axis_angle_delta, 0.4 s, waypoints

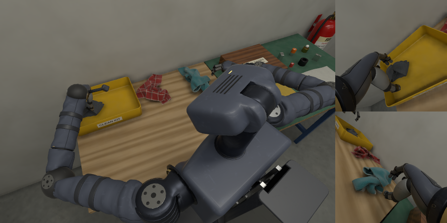R 437 -462 104, 46 23 -86, 77 38 52, 44, tips 15 17 124, 23 76 125, 6 76 125, -10 40 66, -21 39 60. L 674 197 162, 11 4 -99, -95 29 -9, 76, tips 15 -2 125, 24 -92 125, 6 -92 125, -10 -40 66, -21 -39 60. Base. Camera -25 259 875, 47 -36 -81, -62 -78 -1

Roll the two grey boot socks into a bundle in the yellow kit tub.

right position: 0.0 0.0 0.0; rotation: 0.97 0.03 0.24 0.1; gripper: 4.5; thumb: 0.0 0.0 0.0; index: 0.0 0.0 0.0; middle: 0.1 0.0 0.0; ring: 0.0 0.0 0.0; little: 0.0 0.0 0.0
left position: 8.1 4.0 -3.6; rotation: 0.18 -0.28 0.94 8.5; gripper: 7.6; thumb: 0.0 -0.1 0.0; index: 0.0 0.1 0.0; middle: 0.0 0.1 0.0; ring: 0.0 -0.1 0.0; little: 0.0 0.1 -0.1
base: 0.0 0.0 0.0
